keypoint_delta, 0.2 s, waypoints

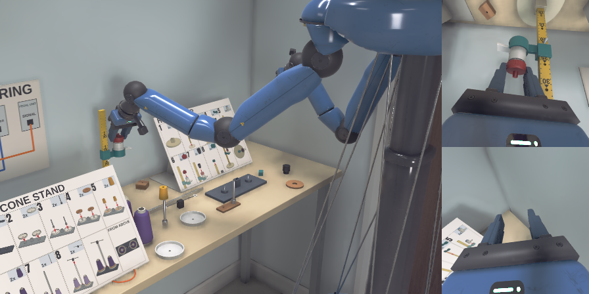R 266 484 2028, -16 57 81, 98 0 20, 52. L -353 572 1598, -39 81 44, -78 -3 -63, 38. Base. Camera 822, 0 36 93, 100 -1 0

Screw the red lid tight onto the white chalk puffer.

R500500500 L500500500491501492508501506 B500500500
